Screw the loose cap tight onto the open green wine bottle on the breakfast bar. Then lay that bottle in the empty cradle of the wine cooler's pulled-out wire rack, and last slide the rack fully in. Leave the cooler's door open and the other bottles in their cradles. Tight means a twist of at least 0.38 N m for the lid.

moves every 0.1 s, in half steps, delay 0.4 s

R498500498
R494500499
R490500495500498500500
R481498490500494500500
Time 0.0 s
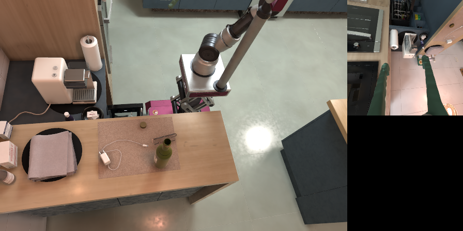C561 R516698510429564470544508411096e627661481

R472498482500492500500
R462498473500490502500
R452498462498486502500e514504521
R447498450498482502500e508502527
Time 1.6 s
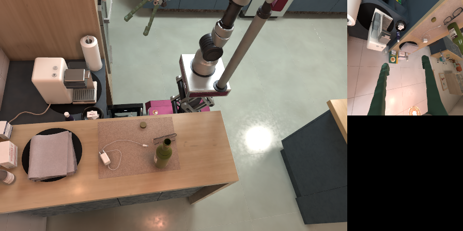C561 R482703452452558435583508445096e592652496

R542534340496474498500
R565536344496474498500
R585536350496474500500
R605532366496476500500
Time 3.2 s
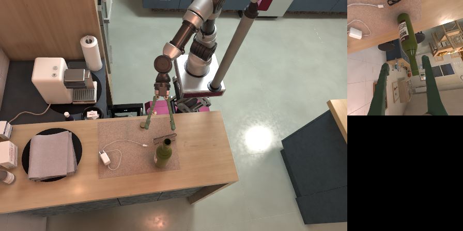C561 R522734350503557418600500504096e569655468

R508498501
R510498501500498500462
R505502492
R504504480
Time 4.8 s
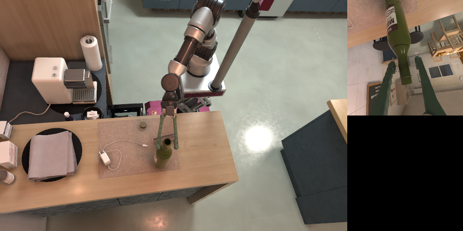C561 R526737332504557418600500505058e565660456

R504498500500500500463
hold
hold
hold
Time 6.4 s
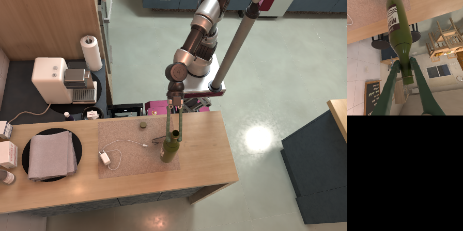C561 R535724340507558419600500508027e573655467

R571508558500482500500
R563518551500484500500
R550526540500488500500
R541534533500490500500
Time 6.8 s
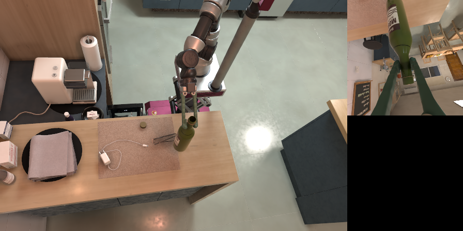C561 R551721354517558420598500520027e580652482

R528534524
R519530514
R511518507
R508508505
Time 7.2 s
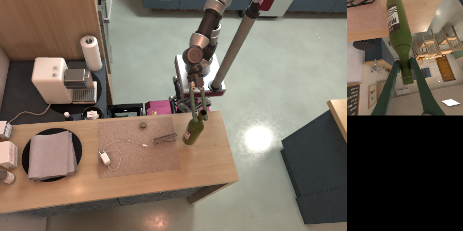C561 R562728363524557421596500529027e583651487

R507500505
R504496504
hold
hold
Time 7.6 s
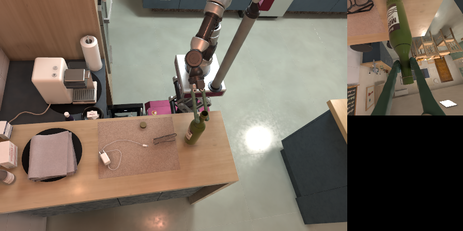C561 R564734365525557422595500530027e582651486

R504492502500500500500
hold
R504496502
R504500502
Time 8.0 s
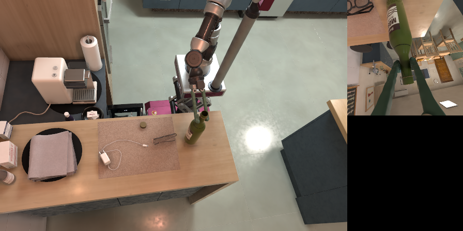C561 R564734365525557422595500530027e582651486

R504504502
R504506504
R504510504
R502510502
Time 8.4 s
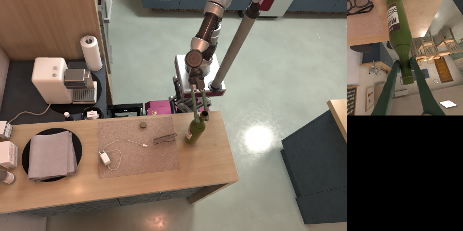C561 R565734365525557422595500530027e582651486

R502506502
R504504500500500500539
R506502501
hold
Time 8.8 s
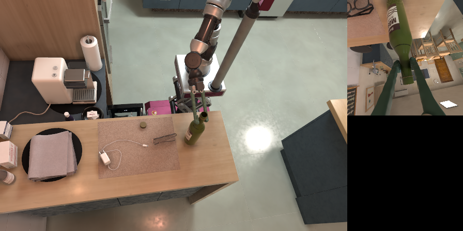C561 R565737365525557422595500530027e581651484

hold
hold
hold
hold
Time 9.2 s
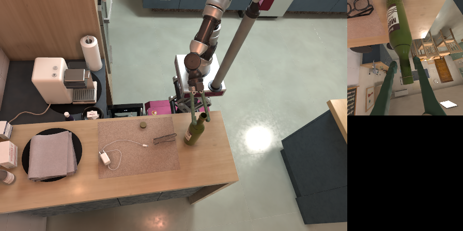C561 R565738365525557422595500530066e581651484

hold
R506500499
R508500499
hold
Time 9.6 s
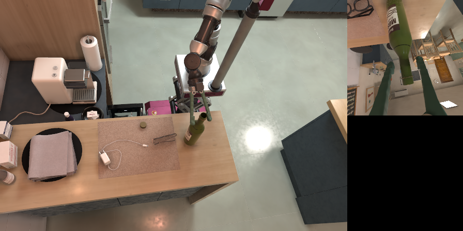C561 R565738365525557422595500530066e581651484

hold
hold
R502496504
R499492512
R496486524
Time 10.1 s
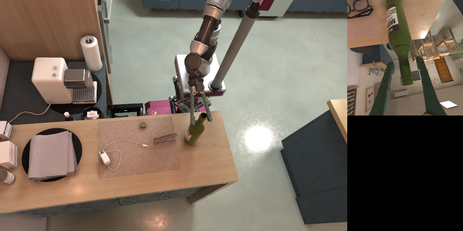C561 R565738365525557422595500530066e581651484

R493484533500498502500
R488480541500492504500
R484480548499484508500
R478480550499474514500
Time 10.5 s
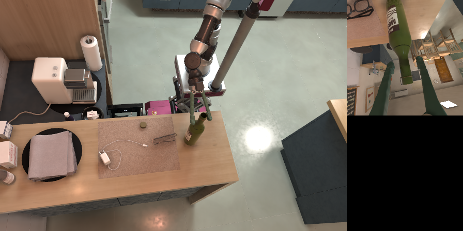C561 R564737367525557422595500530066e583651487

R474484548498464518500
R470490543498452524500
R467498535497442530500
R464506529497436532500
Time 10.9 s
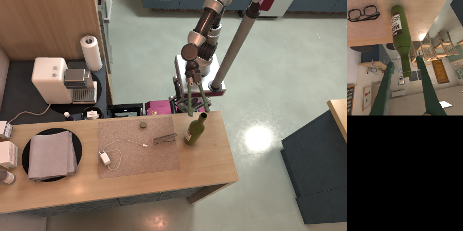C561 R561733377529558424592505538066e585651493

R466512521497434532500
R461518513495432535500
R459526510495430537500e427524402
R454532504495430537500
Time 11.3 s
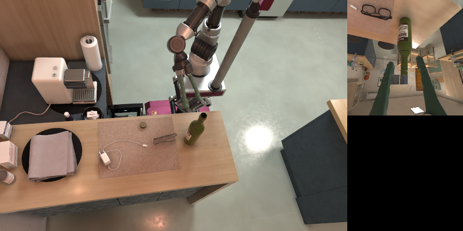C561 R553732386543564436569523569066e579651486

R453536496495432537500
R449542494495432537500
R449544492495432537500
R451546490495436535500
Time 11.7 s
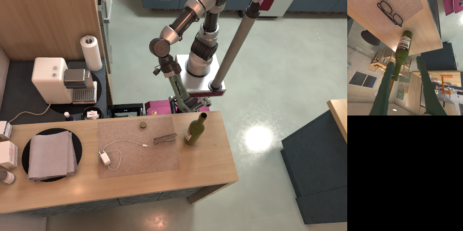C561 R543737390552575459519537591066e569654472

R449552492495438535500
R445560491495438535500
R443566491495440535500
R441576489495440535500
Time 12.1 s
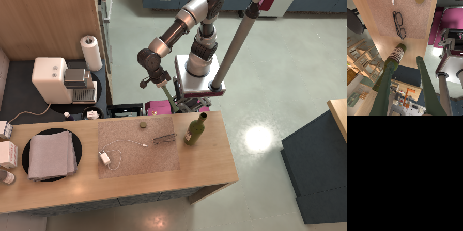C561 R531746388546587482462538584066e561660459

R443580489495442533500
R445578491495446531500
R449570490494452529500
R459556494496462522500
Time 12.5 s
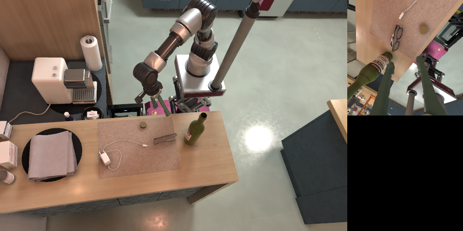C561 R518760386528596497420525554066e555665449

R471542494498472518500
R482528496497482514500
R490516497497488508500
R498506500498494504500
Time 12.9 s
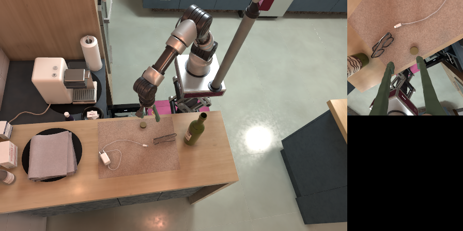C561 R505776384508600501402508517066e552670443

R502502502
hold
R504498500
hold
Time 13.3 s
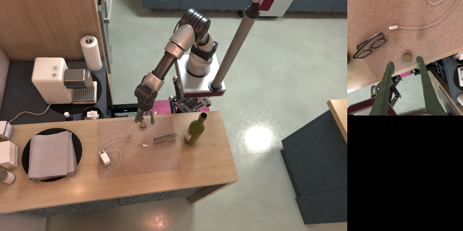C561 R501782383501600500400501503066e551671442

hold
hold
hold
hold
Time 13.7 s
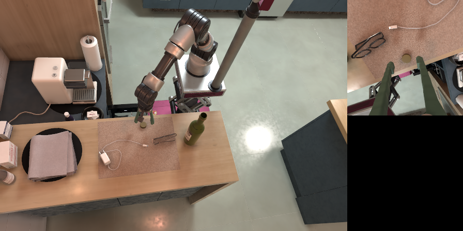C561 R501782383500600500400500503066e551671442

R502506502500500500487e478522482
R500518504
R500532504
R498540504
R498538502
R502532502
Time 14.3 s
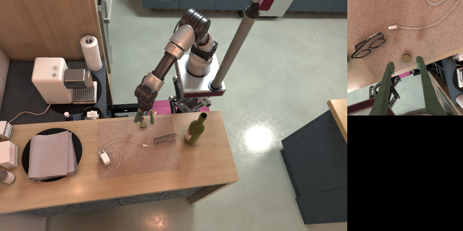C561 R500783384500600500400500503058e551672441

R504522502
R504510502
hold
R504500500
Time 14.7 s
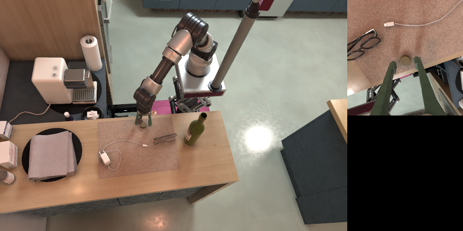C561 R499792384501600500400501503053e549675438

R504500500500500502460
R502498500500500502460
R502498502500500500460
R502498502500500500466
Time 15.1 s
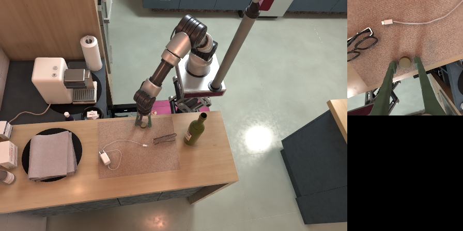C561 R500794384501600500400501503053e548675438

hold
R504498500
hold
hold
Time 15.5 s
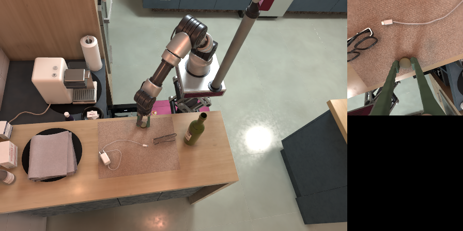C561 R499794384500600500400500503033e548675438

R504492500
R508484499
R512472499500498500500
R514458497500494500500
R520444496500484500500
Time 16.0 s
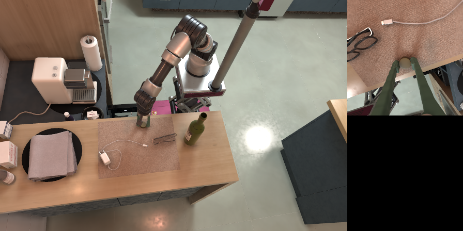C561 R499794384500600500400500503033e549675438

R528436496500474500500
R536426493502462500500
R541422490502450500500
R545424488500440500500
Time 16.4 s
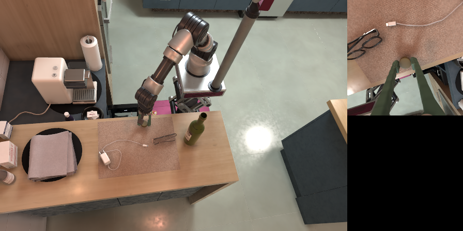C561 R501787384500600500400500500033e552671442

R547428490500434500500
R549426490500430500500
R549426488500430500500
R549428488502430500500
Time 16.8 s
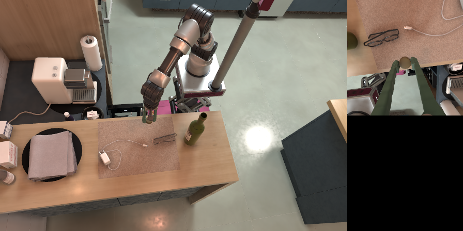C561 R509771382500600500405500468033e556666449

R549428488502430500500
R547428488500432500500e496504496
R547430490500432500500
R551428489500432500500
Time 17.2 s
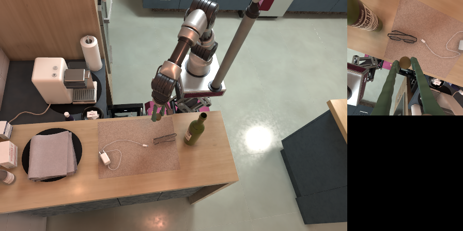C561 R519755379499600500434499425033e560662454

R549430488500432500500
R547428488500430500500
R547430490502430500500
R551434489502432500500
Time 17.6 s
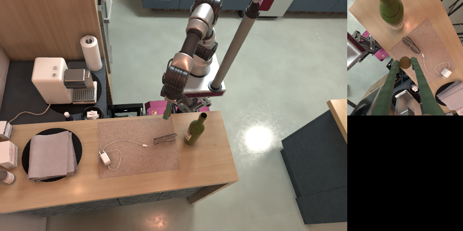C561 R528739377499600500481500402033e564660457

R553440487500434500500
R559452485500434500500
R567464484500436500500
R569480482500442500500
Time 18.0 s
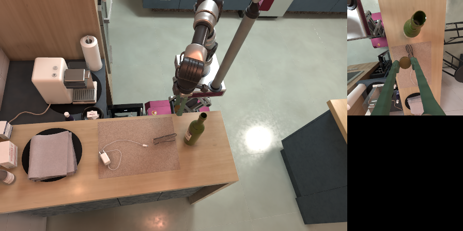C561 R538724374499600500534500406033e565660457

R567494484500448500500
R559502487500460498500
R549504490500470498500
R533504491500480500500
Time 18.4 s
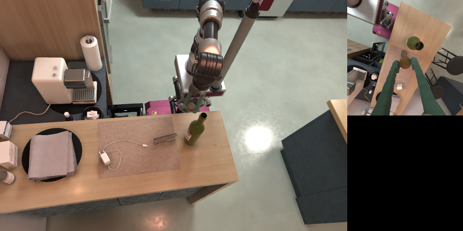C561 R551714371499600500575501433033e567660455

R524504494500488500500
R514502497500494500500
hold
hold
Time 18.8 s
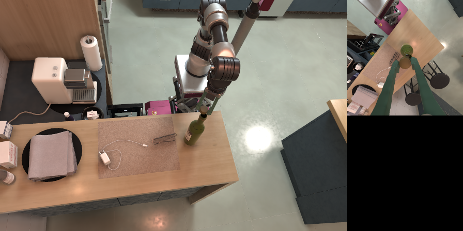C561 R562714368500600500590500457033e569661452

R502506500
R500514500
R498522500
R498528500
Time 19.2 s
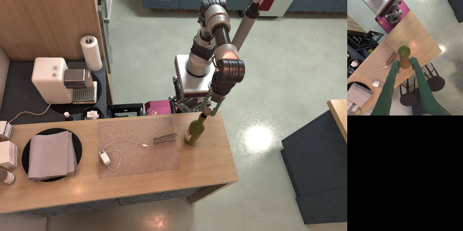C561 R564715367499600500592500461033e569661452

R498528500
R500524500
R502518500
R502518500
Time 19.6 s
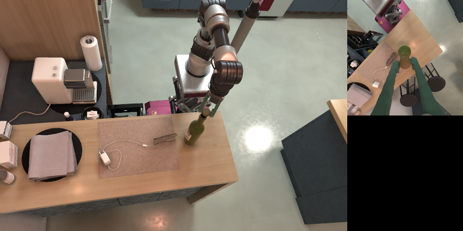C561 R563718368500600500592500461033e568661452

R502520500
R504510500
hold
hold
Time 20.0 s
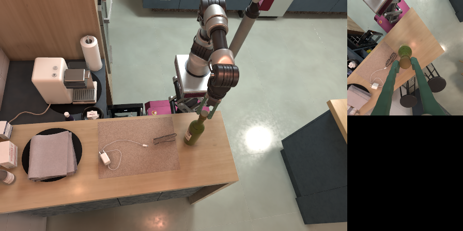C561 R563723368500600499592500461033e568661453

hold
R502506500500510498500
R502506500500522498500
R504506500500540500500
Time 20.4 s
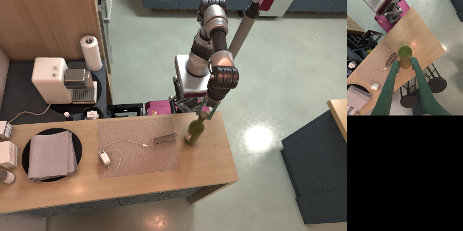C561 R563724368499600500592501461033e568661453

R504506500500558500500
R504506500500576498500e497504490
R502506500500586498500
R504506500500590498500
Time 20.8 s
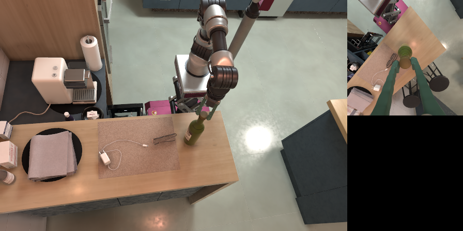C561 R562724368499600500587500451033e569661453

R504506500500590498500
R504506500500590498500
R504506500500588500500
R504506500500590500500
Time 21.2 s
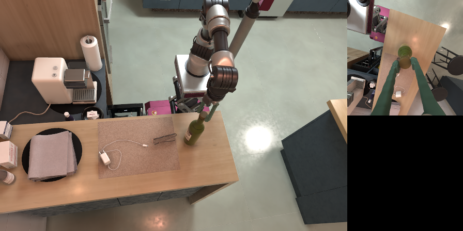C561 R562724368499600500546500411033e571660453

R502506500500590500500
R502506500500590500500
R502506500500590500500
R504506498500590500500
